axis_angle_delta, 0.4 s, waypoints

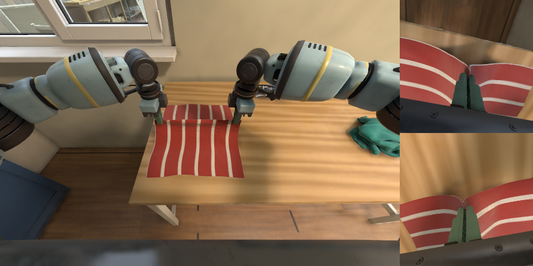R 582 -140 884, 4 1 -100, -100 0 -4, 2. L 582 156 883, 4 0 -100, 100 0 4, 2. Base. Head 0 50. Camera 210 0 1248, 64 0 -77, 0 -100 0

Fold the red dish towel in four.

right position: 0.0 0.0 4.0; rotation: 0.10 0.98 -0.19 1.7; gripper: 0.0
left position: 0.0 0.0 4.0; rotation: -0.12 0.99 -0.07 2.0; gripper: 0.0
base: 0.0 0.0 0.0
